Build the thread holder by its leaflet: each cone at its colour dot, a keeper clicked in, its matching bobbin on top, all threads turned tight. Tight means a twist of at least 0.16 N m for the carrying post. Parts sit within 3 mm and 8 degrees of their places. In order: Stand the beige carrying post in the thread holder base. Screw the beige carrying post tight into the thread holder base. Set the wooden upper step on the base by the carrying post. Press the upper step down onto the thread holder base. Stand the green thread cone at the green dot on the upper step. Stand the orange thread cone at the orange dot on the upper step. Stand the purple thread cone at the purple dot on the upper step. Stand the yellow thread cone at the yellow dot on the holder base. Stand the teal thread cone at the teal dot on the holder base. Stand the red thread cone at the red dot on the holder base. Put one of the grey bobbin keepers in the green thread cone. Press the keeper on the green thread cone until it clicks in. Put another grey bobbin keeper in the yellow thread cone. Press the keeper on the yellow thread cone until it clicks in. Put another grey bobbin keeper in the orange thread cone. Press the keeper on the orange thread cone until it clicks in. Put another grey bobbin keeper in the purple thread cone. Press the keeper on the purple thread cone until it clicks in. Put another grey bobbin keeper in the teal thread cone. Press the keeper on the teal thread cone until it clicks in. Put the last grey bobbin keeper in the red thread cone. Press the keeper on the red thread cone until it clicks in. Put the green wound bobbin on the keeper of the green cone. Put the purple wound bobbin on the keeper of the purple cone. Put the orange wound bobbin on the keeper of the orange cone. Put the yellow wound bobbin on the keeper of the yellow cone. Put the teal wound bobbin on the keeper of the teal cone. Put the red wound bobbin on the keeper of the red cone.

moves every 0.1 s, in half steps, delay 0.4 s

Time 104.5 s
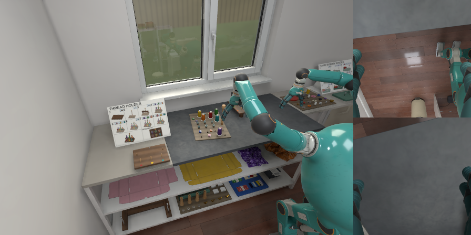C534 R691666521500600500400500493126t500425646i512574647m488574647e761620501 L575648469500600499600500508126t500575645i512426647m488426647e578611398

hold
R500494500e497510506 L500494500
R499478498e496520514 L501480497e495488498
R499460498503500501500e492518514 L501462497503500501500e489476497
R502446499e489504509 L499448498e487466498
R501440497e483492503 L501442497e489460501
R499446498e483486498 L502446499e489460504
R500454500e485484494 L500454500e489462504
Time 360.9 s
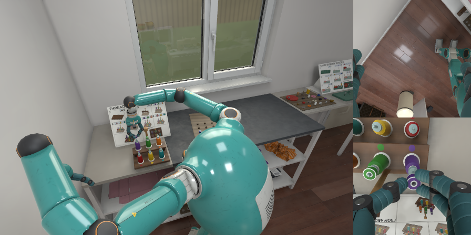C534 R421672465496600498406496467009t500486645i512512647m488513647e494618489 L399630333500600500560500580126t500575645i512426647m488426647e450594285

R500510500
R500512500
R500512500
R500512500
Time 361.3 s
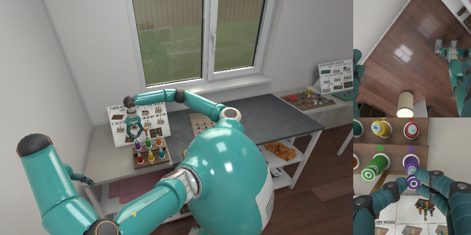C534 R421672465497600496406496467009t500486645i512512647m488513647e494619489 L399630333500600500560500580126t500575645i512426647m488426647e450594285

R500510500
R500510500
R500512500
R500512500
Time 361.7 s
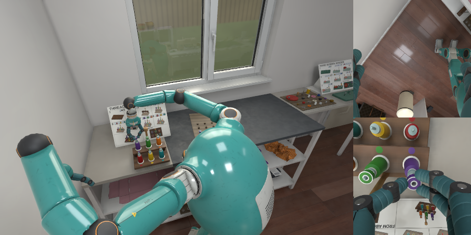C534 R421675465498600495406496467009t500486645i512512647m488513647e493620489 L399630333500600500560500580126t500575645i512426647m488426647e450594285

R500508500
R500506500
R500508500
R500508500
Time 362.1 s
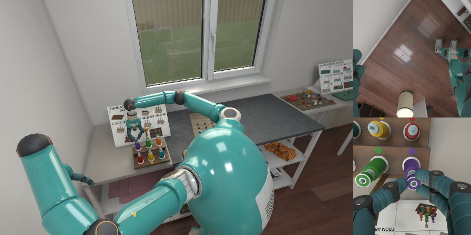C534 R421677465498600495406496467009t500486645i512512647m488513647e493621489 L399630333500600500560500580126t500575645i512426647m488426647e450594284

R500506500
R500506500
hold
R500500500
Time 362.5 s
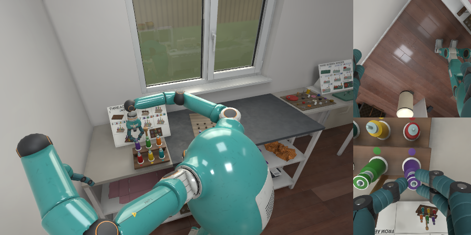C534 R421679465498600495406496467009t500486645i512512647m488513647e493622489 L399630333500600500560500580126t500575645i512426647m488426647e450594284

hold
Rt500508497i500493497
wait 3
R500502500t500506498i500495498m500495498
Rt500502499i500498499m500498499
Rt500499500i500501500m500501500
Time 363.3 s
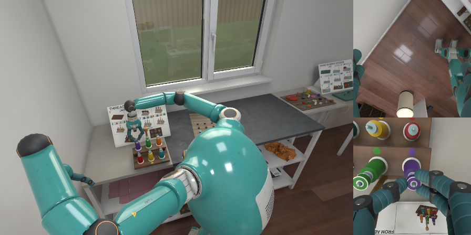C534 R421679465498600495406496467009t500486645i512511647m488512647e493623489 L399630333500600500560500580126t500575645i512426647m488426647e450594285

R500496500t500498500i500502500m500502500
R501478502t500497500i500503500m500503500
R504456503500502500500t500496500i500504500m500504500
R518430508502510499500t500491500i500511500m500510500
R541416516502518499500t500493500i500509500
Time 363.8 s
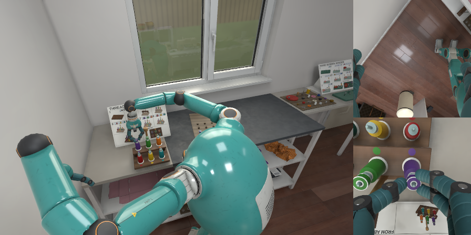C534 R421679465498600495406496467011t500485646i512513647m488514647e493623489 L399630333500600500560500580126t500575645i512426647m488426647e450594284

R574428530500526500500m500506500e564456554
R600456545500532500500m500502500e591466573
R616484552500538500500
R621504554499542498500
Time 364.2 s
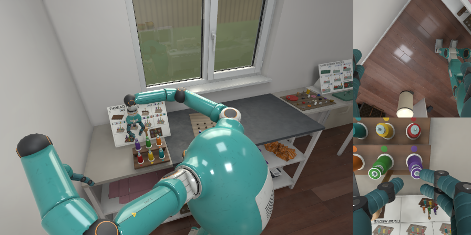C534 R423668467498600496404497472025t500478646i512520647m488520647e495618490 L399630333500600500560500580126t500575645i512426647m488426647e450594285

R622516551501546497500
R620526552501550497500
R618534551499552498500e623498537
R618538551499554498500
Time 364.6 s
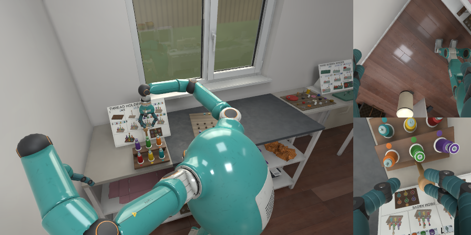C534 R442659475496600497400496492032t500475646i512524647m488524647e513611504 L399630334500600500560500580126t500575645i512426647m488426647e450594285

R617540550501554497500
R617544550500554496500
R615544551498556497500
R614546549499556498500
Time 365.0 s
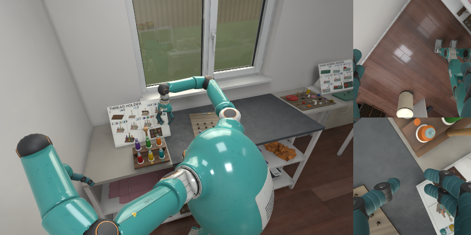C534 R471665487495600499406496533032t500475646i512524647m488524647e539612515 L399630333500600500560500580126t500575645i512426647m488426647e450594284

R614548549501554497500
R612548550501552497500
R612548550499548498500
R611550548500546500500
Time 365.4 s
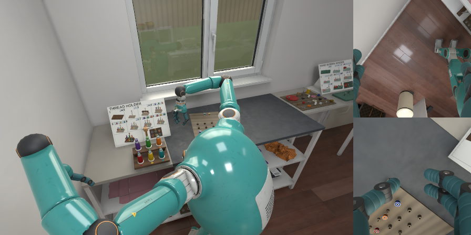C534 R496675498497600501427497569032t500475646i512524647m488524647e566613517 L399630333500600500560500580126t500575645i512426647m488426647e450594284

R611552548502542499500
R610554549501538497500e568486446
R603558546499534498500
R593560540500528500500
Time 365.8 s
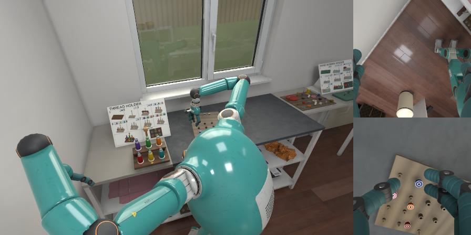C534 R520685509498600502458498591032t500475646i512524647m488524647e592611508 L399630333500600500560500580126t500575645i512426647m488426647e450594284

R572554531502518499500
R542542518502510499500
R517524509
R504508503500502500500
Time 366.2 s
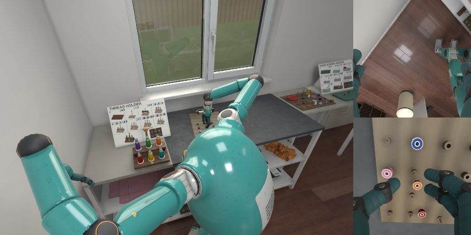C534 R543697519499600502485498599032t500475646i512524647m488524647e607608497 L399630333500600500560500580126t500575645i512426647m488426647e450594285

R500502500
hold
hold
R497510499
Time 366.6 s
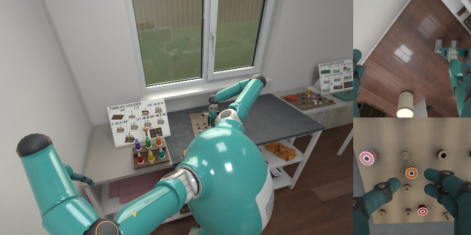C534 R551705522500600502491498600032t500475646i512524647m488524647e609607494 L399630333500600500560500580126t500575645i512426647m488426647e450594285

R496520497499500498500
R498526497
R501526497
R499526498
R500522500
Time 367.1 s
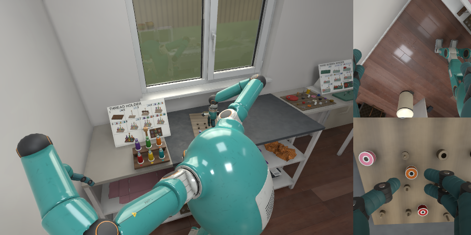C534 R551705522500600502492498600032t500475646i512524647m488524647e608607495 L399630333500600500560500580126t500575645i512426647m488426647e450594285

R500514500
R500504500
hold
Rt500499500
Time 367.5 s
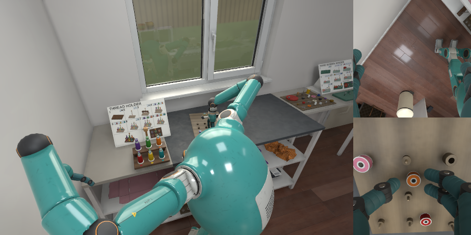C534 R551711522500600502492498600032t500475646i512524647m488524647e606608498 L399630333500600500560500580126t500575645i512426647m488426647e450594285

Rt500504500i500495500m500495500
Rt500505500i500494500
Ri500494500m500495500
Rt500505500i500494500m500495500
Rt500505500i500494500m500495500
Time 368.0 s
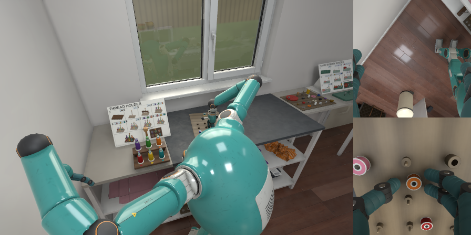C534 R551713522500600502492498600031t500476645i512524647m488524647e605609499 L399630333500600500560500580126t500575645i512426647m488426647e450594285

Rt500505500i500494500m500495500
Rt500506500i500494500m500494500
Rt500506500i500494500m500494500
Rt500506500i500494500m500494500
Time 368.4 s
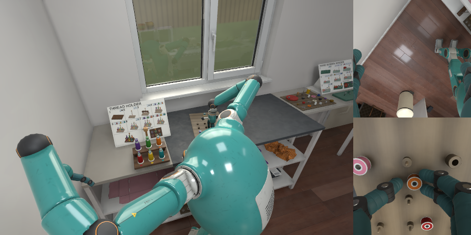C534 R551713521500600502492498600020t500479646i512516647m488517647e605609499 L399630333500600500560500580126t500575645i512426647m488426647e450594285

Rt500504498i500498499m500498499
Rt500507497i500496498m500497498
Rt500510496i500494497m500494497
R499498503t500511496i500493497
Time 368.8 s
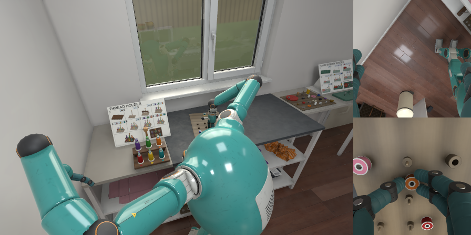C534 R551713521500600502492499600012t500482646i512511647m488512647e605609498 L399630333500600500560500580126t500575645i512426647m488426647e450594285

R497480499m500493497
R488456495i500493497
R459438479500496500500
R428430465500490500500
R409434455500488500500
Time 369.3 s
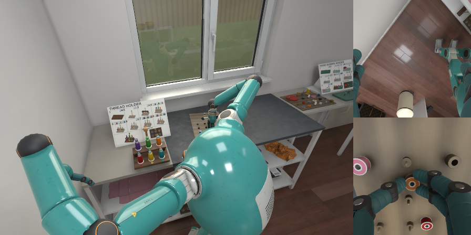C534 R551713522500600502492498600009t500484646i512510647m488511647e605609498 L399630333500600500560500580126t500575645i512426647m488426647e450594285

R399440451500486500500
R394446449500482500500
R393450447500482500500
R390454447500480500500e402516554
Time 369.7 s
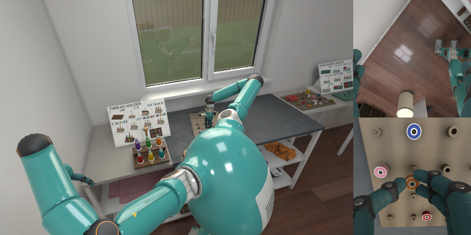C534 R545703519500600502490498599009t500484646i512509647m488511647e606608498 L399630333500600500560500580126t500575645i512426647m488426647e450594285

R389456445500480500500
R390456447500480500500
R390460447500480500500
R389460445500480500500
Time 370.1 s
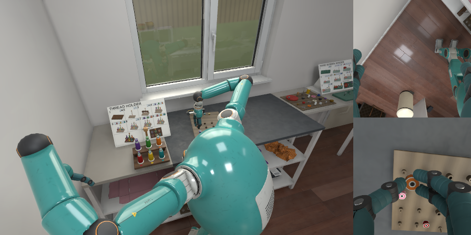C534 R520689507500600503476497597009t500484646i512509647m488511647e592612508 L399630333500600499560500580126t500575645i512426647m488426647e450594285

R388462443500480500500e372494505
R388464446501482502500e373488490
R388468446501484502500
R390476447500486500500
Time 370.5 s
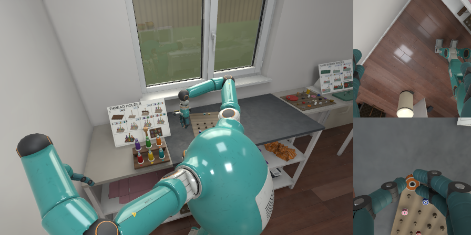C534 R496679495500600503462497592009t500484646i512509647m488511647e567614517 L399630333500600499560500580126t500575645i512426647m488426647e450594285

R398484449499488503500
R423502460499492503500
R452516476501494502500
R479516491
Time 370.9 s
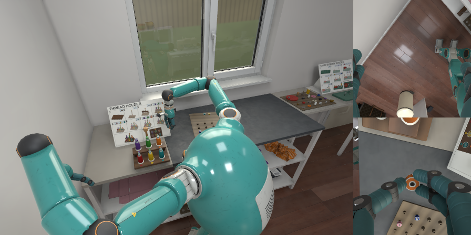C534 R475672485499600503451497587009t500484646i512509647m488511647e539612515 L399630333500600499560500580126t500575645i512426647m488426647e450594284

hold
R500500500
hold
hold
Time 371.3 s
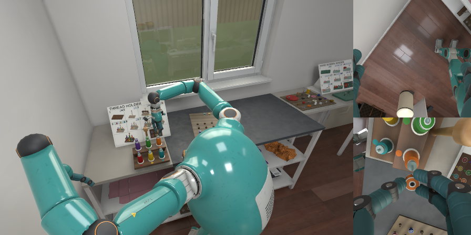C534 R455671474499600503444497583009t500484646i512509647m488511647e520614509 L399630333500600499560500580126t500575645i512426647m488426647e450594284

R499504498497500502500
R497506499494500501500
R500508500
R500510500
R499512498
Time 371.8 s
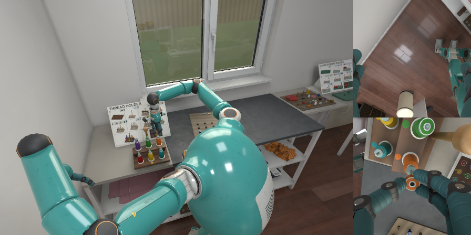C534 R454672474499600504444496582009t500484646i512509647m488511647e520614509 L399630333500600500560500580126t500575645i512426647m488426647e450594284

R499512498
R500512500
R500512500
R500512500
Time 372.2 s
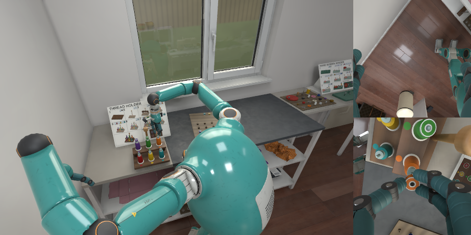C534 R454673474498600501444498583009t500484646i512509647m488511647e520616509 L399630333500600500560500580126t500575645i512426647m488426647e450594284

R500512500
R500510500e500498500
R500508500
R500506500
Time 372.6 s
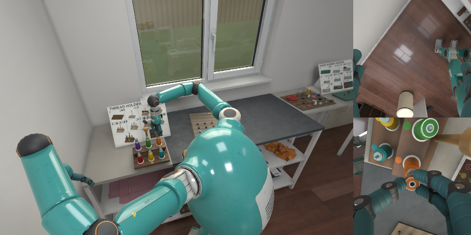C534 R454676474498600501444498583009t500484646i512509647m488511647e520617510 L399630333500600500560500580126t500575645i512426647m488426647e450594284

R500508500
R500508500
R500508500
R500500500
